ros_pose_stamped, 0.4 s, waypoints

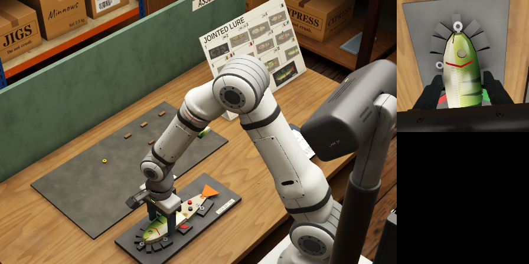R 453 132 50, -1 -1 -100, 100 0 -1, 62. Base. Camera -351 843 1312, 52 -55 -66, -73 -69 0
pose: {position: {x: 0.4528, y: 0.1317, z: 0.0504}, orientation: {x: -0.707, y: -0.708, z: 0.005, w: 0.001}}
gripper: {position: 0.0621}
base: {forward: 0.0000, left: 0.0000, turn_left: 0.000}

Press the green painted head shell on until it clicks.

pose: {position: {x: 0.4523, y: 0.1315, z: 0.0614}, orientation: {x: -0.707, y: -0.707, z: 0.005, w: 0.001}}
